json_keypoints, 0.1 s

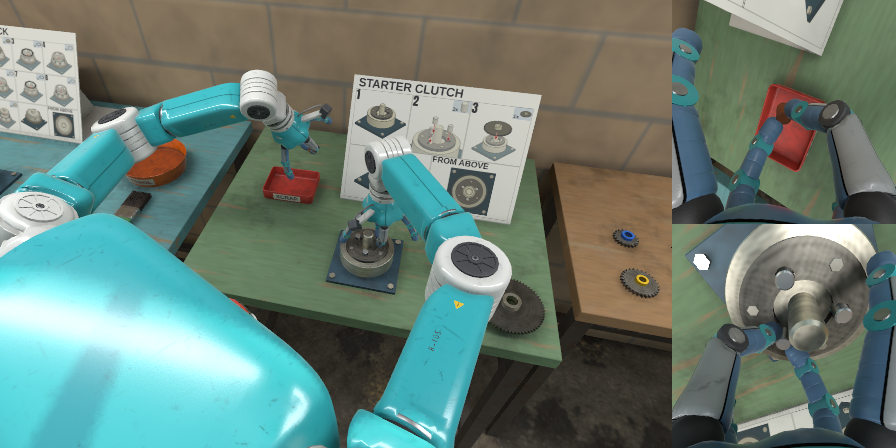R 526 6 72, 0 0 -100, 76 66 0, 9, tips 0 -11 124, 76 0 122, 0 11 124, -75 0 122. L 576 240 169, 54 -5 -84, -7 -100 2, 7, tips 0 10 123, 76 0 121, 0 -11 123, -76 0 121. Base. Camera -4 -297 756, 54 43 -73, 62 -78 0
{"right": {"points": [526.7, 5.8, 192.0, 515.6, -3.8, 72.0, 537.1, 14.9, 71.9], "thumb": [0.0, -11.1, 123.8], "index": [76.5, 0.0, 121.9], "middle": [0.0, 10.8, 123.7], "ring": [-75.4, 0.0, 122.1]}, "left": {"points": [511.1, 246.6, 270.2, 575.1, 226.9, 169.6, 577.0, 254.0, 169.2], "thumb": [0.0, 10.0, 123.2], "index": [75.6, 0.0, 121.4], "middle": [0.0, -10.6, 123.4], "ring": [-75.6, 0.0, 121.4]}, "base": [0.0, 0.0, 0.000]}

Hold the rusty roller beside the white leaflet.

{"right": {"points": [526.9, 5.9, 190.9, 513.7, -5.4, 71.0, 539.1, 16.6, 70.8], "thumb": [0.0, -13.6, 123.2], "index": [76.4, 0.0, 122.0], "middle": [0.0, 14.4, 123.1], "ring": [-76.2, 0.0, 121.6]}, "left": {"points": [511.4, 246.6, 270.1, 575.5, 230.5, 169.5, 576.9, 250.4, 169.1], "thumb": [0.0, 1.6, 119.0], "index": [75.3, 0.0, 121.6], "middle": [0.0, 1.9, 117.1], "ring": [-75.3, 0.0, 121.5]}}
